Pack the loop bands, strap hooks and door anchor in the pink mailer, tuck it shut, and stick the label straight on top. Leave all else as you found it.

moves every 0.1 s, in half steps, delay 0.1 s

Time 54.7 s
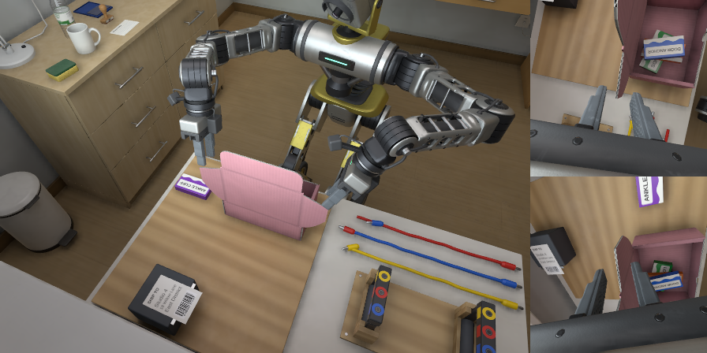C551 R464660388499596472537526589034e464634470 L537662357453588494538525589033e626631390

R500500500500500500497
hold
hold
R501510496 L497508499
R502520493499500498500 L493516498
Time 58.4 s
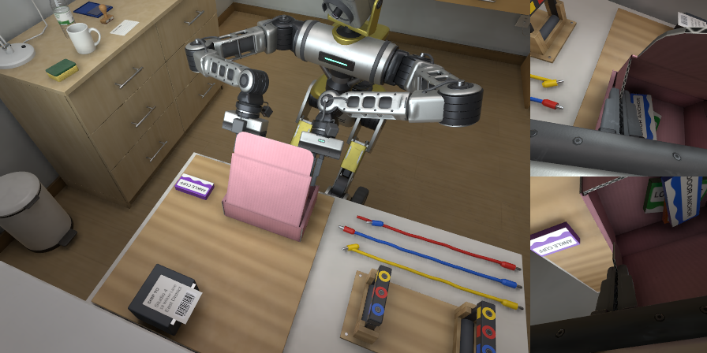C551 R482678401477581447589496455002e452647484 L530679382472560425405496532002e606621392

R507532523468494519500 L512532517463506510500
R504532520473490519500 L511532513464508505500
R502524514480490517500 L508524510472508503500
R501516510487494513520 L506516506482506502500
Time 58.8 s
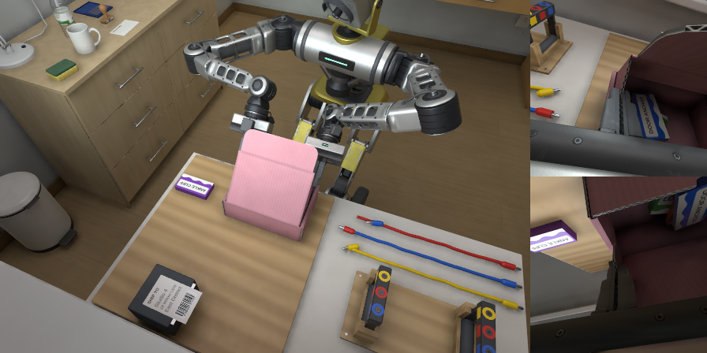C551 R484684405470563428592499460002e448655493 L533686385465536414407499537002e597625391

R502508506494496506500 L503508503
L501504502497500499500
hold
hold
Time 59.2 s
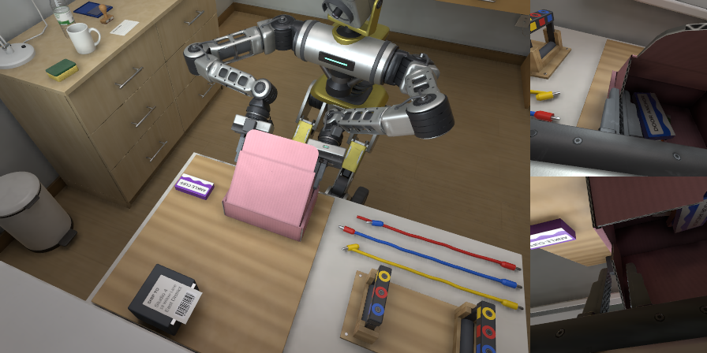C551 R484686406469558425593501463022e447657496 L533687386463531412408501539002e593628391

hold
hold
R503492510
R507484521
R511478526
